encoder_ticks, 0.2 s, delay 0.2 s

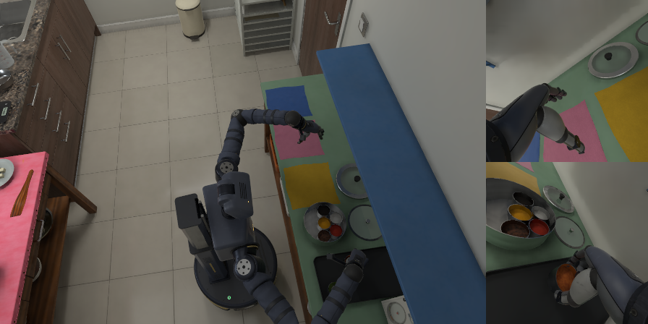R joints 114 70 -113 110 99 -50 -2, 517 -271 858, 0 0 -100, 76 65 0, 37, tips 15 11 124, 15 81 125, 6 44 64, -10 41 57, -21 41 52. L joints 84 69 -58 110 73 -86 37, 530 340 953, 0 0 -100, -100 0 0, 96, tips 15 12 123, 21 -106 124, 4 -106 125, -13 -107 122, -28 -104 102. Torso joints 518. Base. Camera 52 -527 2378, 7 50 -86, 97 -23 -6
3350,2841,762,3303,3175,1475,2020,37,15,11,124,15,81,125,6,44,64,-10,41,57,-21,41,52,2998,2833,1389,3300,2883,1066,2473,96,15,12,123,21,-106,124,4,-106,125,-13,-107,122,-28,-104,102,518,0,0,2048

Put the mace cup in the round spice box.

3394,2808,799,3271,3336,1396,1843,22,16,25,123,16,68,124,6,45,63,-11,43,56,-21,41,51,2998,2833,1389,3300,2882,1067,2473,96,15,12,123,21,-106,124,4,-106,125,-13,-107,122,-28,-104,102,519,0,0,2048
